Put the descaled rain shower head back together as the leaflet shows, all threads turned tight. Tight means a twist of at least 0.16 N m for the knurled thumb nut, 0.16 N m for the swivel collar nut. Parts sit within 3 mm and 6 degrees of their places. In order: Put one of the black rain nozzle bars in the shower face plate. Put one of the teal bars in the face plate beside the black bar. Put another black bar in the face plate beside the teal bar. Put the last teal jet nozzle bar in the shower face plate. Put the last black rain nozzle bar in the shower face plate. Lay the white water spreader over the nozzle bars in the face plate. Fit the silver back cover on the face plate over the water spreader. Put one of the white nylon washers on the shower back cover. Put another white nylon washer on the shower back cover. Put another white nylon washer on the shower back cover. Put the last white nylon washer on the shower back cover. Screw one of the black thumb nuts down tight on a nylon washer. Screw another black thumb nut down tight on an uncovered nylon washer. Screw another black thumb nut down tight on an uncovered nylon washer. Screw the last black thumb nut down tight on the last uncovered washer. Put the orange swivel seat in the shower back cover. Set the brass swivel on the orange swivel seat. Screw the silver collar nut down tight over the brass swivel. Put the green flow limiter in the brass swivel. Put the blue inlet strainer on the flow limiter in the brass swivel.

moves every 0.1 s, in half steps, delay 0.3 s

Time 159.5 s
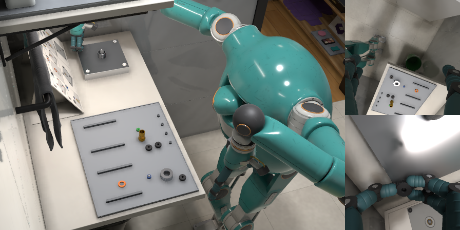C548 R426833642500600500481500402012t500485629i512513630m488514630e500765636 L557761432500600500423500436126t500575645i512426647m488426647e622731407

R500500500500594500500e499492498
R500500500500548500500
Rt500506498m500494498
Rt500505498i500495498m500495498
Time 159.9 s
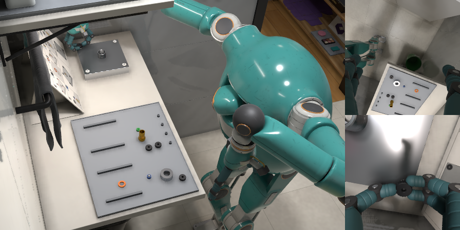C548 R426833642500600500411500454012t500485629i512513630m488514630e500764637 L557761432500600500423500436126t500575645i512426647m488426647e622731407

Ri500496498
Rt500502499i500498499m500498499
R501500502500496500500t500500499i500499500m500499500
Rt500499500i500501500m500501500
R501500502500496500500t500497500i500503500m500503500
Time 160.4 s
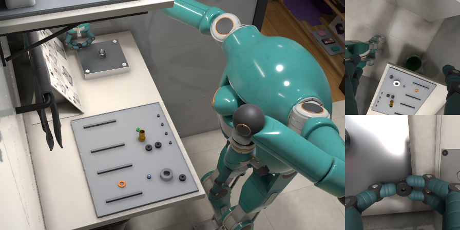C548 R426833642500600500404500473012t500484629i512513630m488514630e500763637 L557761432500600500423500436126t500575645i512426647m488426647e621731407

R501502502500494500500t500496500i500504500m500504500
R500502500500488500500t500496500i500504500m500504500
R500500500500462500500t500498500
R498500501500422500500
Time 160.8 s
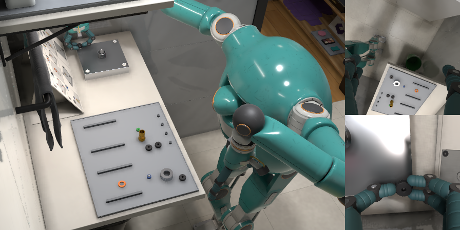C548 R427833642500600500405500470017t500482629i512516631m488516631e500763637 L557761432500600500423500436126t500575645i512426647m488426647e621731407

R498500501499394498500i500502500
R498500501499384498500i500501500m500501500
R498500501499380498500
R498500501499380498500
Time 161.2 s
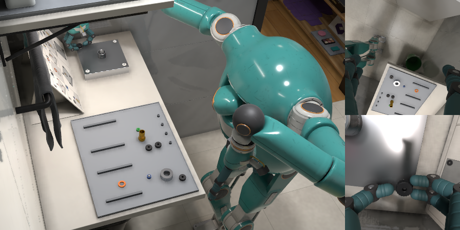C548 R426833642500600500418500443023t500479629i512519631m488519631e500763637 L557761432500600500423500436126t500575645i512426647m488426647e621731407

R499500498500382500500
R499500498500380500500
R498498501499380498500
R497500499499380498500
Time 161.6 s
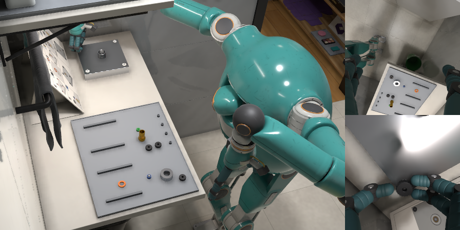C548 R426833642501600500490500400024t500479629i512520631m488520631e500765636 L557761432500600500423500436126t500575645i512426647m488426647e621731407

R497500497498380501500
R499500498500380500500
R500498500500382500500
R500500500499382498500
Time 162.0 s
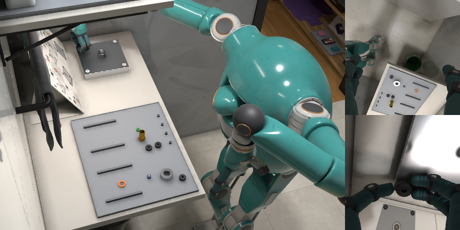C548 R426833642500600500578500437024t500479629i512520631m488520631e500765636 L557761432500600500423500436126t500575645i512426647m488426647e621731407

R501500497499382498500
R500500496500380500500
R502500499500382500500
R502500499500382500500
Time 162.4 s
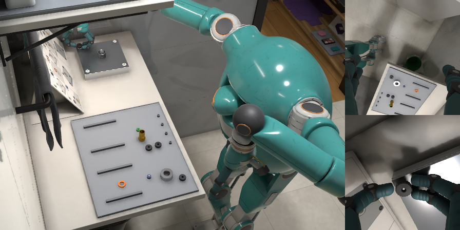C548 R426833642500600500600500509024t500479629i512520631m488520631e500765636 L557761432500600500423500436126t500575645i512426647m488426647e621731407

R502500499499380498500
R500500500499380498500
R502500499500382500500
R503498501500382500500
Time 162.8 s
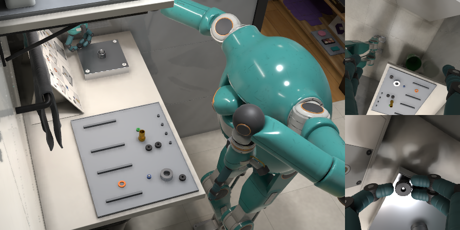C548 R426833641500600500557500582024t500479629i512520631m488520631e500765637 L557761432500600500423500436126t500575645i512426647m488426647e621731407

R503498501500382500500
R502502499499382498500
R501502502499380498500
R501500502499380498500
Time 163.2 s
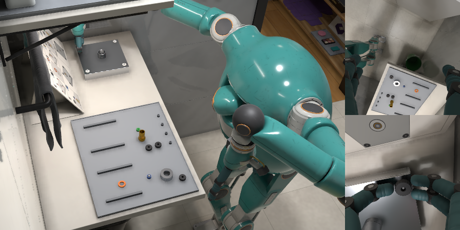C548 R426833642500600500472500596024t500479629i512520631m488520631e501765637 L557761432500600500423500436126t500575645i512426647m488426647e621731407

R500500500500408500500
R500500500500454500500
hold
hold
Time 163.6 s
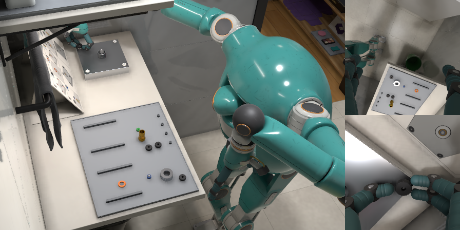C548 R427833642500600500408500540024t500479629i512520631m488520631e501766637 L557761432500600500423500436126t500575645i512426647m488426647e621731407

hold
R500500500500502500500t500505500i500495500m500495500
R500500500500504500500
R500500500500506500500i500495500m500495500
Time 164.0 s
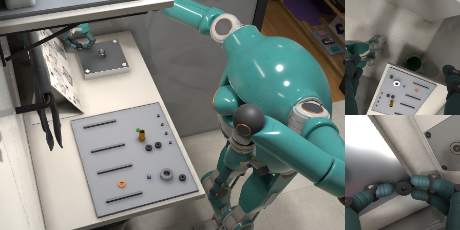C548 R427833642500600500402500520024t500479629i512520631m488520631e501766638 L557761432500600500423500436126t500575645i512426647m488426647e621731407

R500500500500514500500t500498500i500499500m500495500
R500500500500552500500t500500499i500498499m500498499
R499500498500594500500t500507496i500493496m500494496
R499500498501616502500t500513493i500489494m500490494
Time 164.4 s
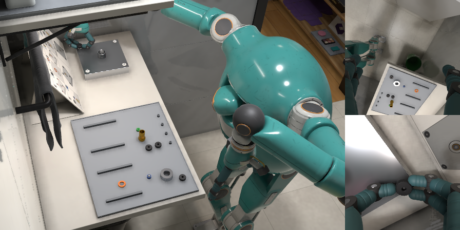C548 R427833642500600500403500526016t500482629i512516631m488515631e501766637 L557761432500600500423500436126t500575645i512426647m488426647e621731407

R500498500501620502500t500513493i500489494m500489494
R498498501501620502500t500513493i500488494m500488494
R498498501500620500500
R497498499501620502500
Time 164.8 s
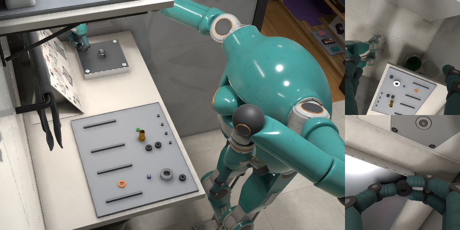C548 R426833641500600500449500586011t500485628i512513630m488513630e501766637 L557761432500600500423500436126t500575645i512426647m488426647e621731407

R498498501501620502500e499490498
R498498501501620502500
R498498501500622500500
R498498501500622500500
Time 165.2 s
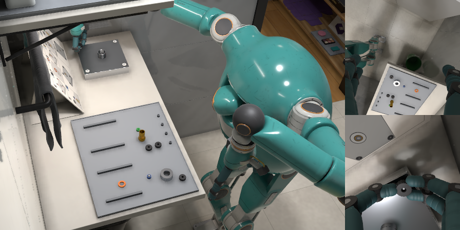C548 R426833642500600500534500594010t500485628i512513630m488512630e500765637 L557761432500600500423500436126t500575645i512426647m488426647e621731407

R498498501500620500500
R498498501501618502500
R499498503501620502500
R501500502500622500500
